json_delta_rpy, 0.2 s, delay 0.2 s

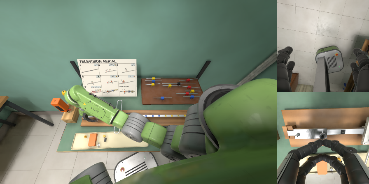R 453 119 88, -4 2 -100, -42 -91 0, 0, tips 19 -6 146, 18 7 146, -18 4 145, -18 -6 145. L 20 541 134, 0 0 -100, 96 -28 0, 126, tips 18 74 147, 18 -74 147, -18 -74 147, -18 74 147. Base. Head -25 55. Camera 97 -28 757, 52 -24 -82, -42 -91 0

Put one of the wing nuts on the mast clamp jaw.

{"right": {"position": {"x": -0.4, "y": -0.8, "z": -2.1}}}
